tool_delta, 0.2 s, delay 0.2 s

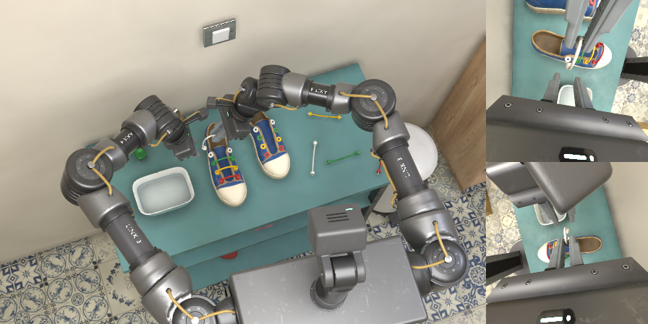R -25 1670 774, -48 86 -13, -28 -1 96, 10. L -84 1716 755, 32 94 9, 27 0 -96, 27. Base. Camera 2674, 3 92 38, 100 -3 0

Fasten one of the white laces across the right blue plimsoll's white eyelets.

R500500500500500500490 L508500508495527497497 B500500500
